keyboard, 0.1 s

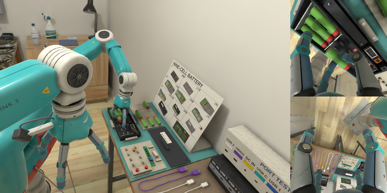R -120 370 314, 0 100 0, 6 0 100, 126, tips 0 -73 123, 72 0 123, 0 72 123, -72 0 123. L -63 650 821, -14 99 -6, 91 16 39, 13, tips 0 13 123, 76 0 121, 0 -14 123, -76 0 121. Base. Camera 699, 6 53 85, 99 -11 0

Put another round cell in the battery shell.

L> a1 x13
